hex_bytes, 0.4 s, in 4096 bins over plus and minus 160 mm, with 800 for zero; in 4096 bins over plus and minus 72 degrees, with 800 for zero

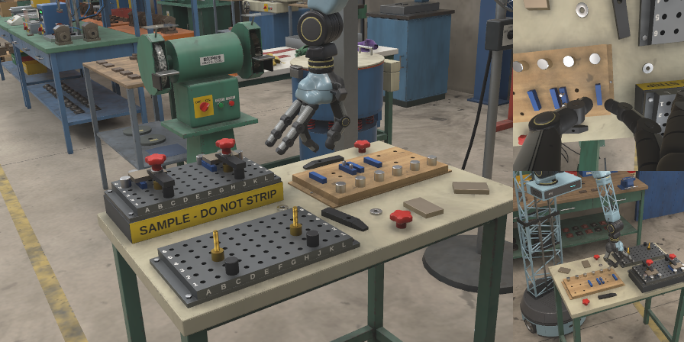R 135 444 1360, -1 100 0, -93 0 -36, 19, tips 0 -22 176, 30 123 159, 0 20 178, -30 125 157. Camera 570, -2 35 94, 100 6 0

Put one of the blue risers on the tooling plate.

7947078108017FD9DEA5E8007447F58008008008008B1800800800800
